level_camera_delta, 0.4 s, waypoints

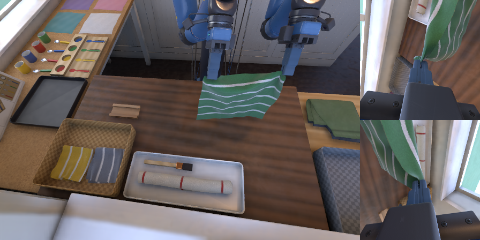R 71 402 375, -13 76 -64, 6 -63 -77, 2. L 291 403 379, -14 76 -64, -6 64 77, 2. Base. Camera 1540, -6 87 49, 100 6 0

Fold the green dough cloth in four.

R500500501500500500498 L500499501500500500498 B442437459
